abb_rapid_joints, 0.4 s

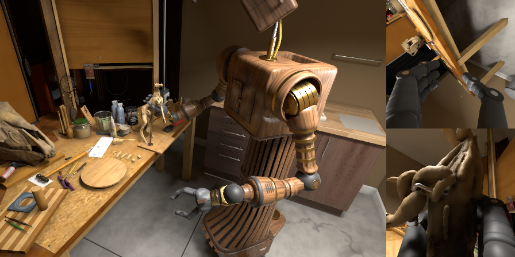R joints -20 39 88 29 63 87, 486 -458 265, 75 14 65, 1 -98 20, 25, tips 0 -17 145, 23 28 146, 0 26 146, -23 25 146. L joints -19 18 114 51 -34 -77, 522 215 103, 82 -42 -40, 1 71 -71, 45, tips 0 32 145, 23 -30 146, 0 -30 146, -23 -30 146. Torso joints 824. Camera 757 821 844, -36 -79 -50, -92 38 7
T_ROB_R: MoveAbsJ [-20.0,38.8,87.6,29.1,63.4,87.2], vmax, fine, tool0;
T_ROB_R: g_MoveTo 25.4;
T_ROB_R: Set_thumb [0.0,-16.7,145.0];
T_ROB_R: Set_index [23.0,28.3,146.4];
T_ROB_R: Set_middle [0.0,26.4,146.4];
T_ROB_R: Set_ring [-23.0,24.9,146.4];
T_ROB_L: MoveAbsJ [-18.7,17.7,113.6,51.3,-33.7,-77.5], vmax, fine, tool0;
T_ROB_L: g_MoveTo 45.1;
T_ROB_L: Set_thumb [0.0,32.4,144.9];
T_ROB_L: Set_index [23.0,-30.4,146.5];
T_ROB_L: Set_middle [0.0,-30.4,146.5];
T_ROB_L: Set_ring [-23.0,-30.4,146.5];
Set_torso [824.2];

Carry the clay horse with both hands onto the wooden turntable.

T_ROB_R: MoveAbsJ [-20.0,38.8,87.6,29.2,63.5,87.2], vmax, fine, tool0;
T_ROB_R: g_MoveTo 0.0;
T_ROB_R: Set_thumb [0.0,8.5,132.1];
T_ROB_R: Set_index [23.0,13.8,142.8];
T_ROB_R: Set_middle [0.0,11.9,142.4];
T_ROB_R: Set_ring [-23.0,10.3,142.3];
T_ROB_L: MoveAbsJ [-9.7,6.8,97.1,71.4,-51.1,-89.7], vmax, fine, tool0;
T_ROB_L: Set_thumb [0.0,31.7,144.6];
T_ROB_L: Set_index [23.0,-30.6,146.5];
T_ROB_L: Set_middle [0.0,-30.6,146.5];
T_ROB_L: Set_ring [-23.0,-30.6,146.5];
